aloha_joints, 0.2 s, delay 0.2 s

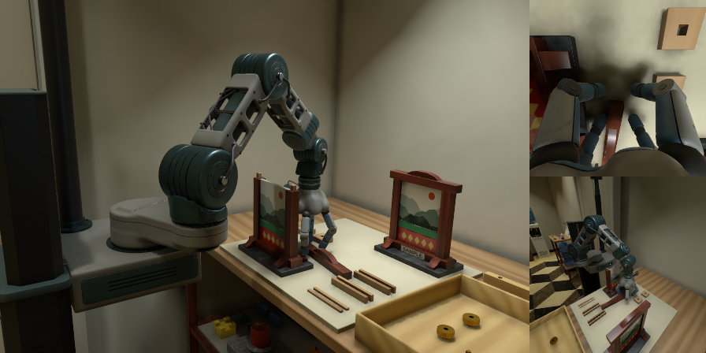R joints 67 -88 38 100 0 42 66, 508 -7 34, 0 0 -100, 71 -71 0, 62, tips 0 -40 157, 40 0 158, 0 41 157, -41 0 158. Torso joints 585. Camera -208 -904 482, 53 82 -22, 84 -54 1
[1.170, -1.531, 0.662, 1.737, -0.004, 0.740, 1.150, 0.39, 0.000, -0.040, 0.157, 0.040, 0.000, 0.158, 0.000, 0.041, 0.157, -0.041, 0.000, 0.158, 0.585]

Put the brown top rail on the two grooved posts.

[1.199, -1.524, 0.616, 1.766, -0.004, 0.757, 1.236, 0.39, 0.000, -0.041, 0.157, 0.041, 0.000, 0.158, 0.000, 0.040, 0.157, -0.041, 0.000, 0.158, 0.585]
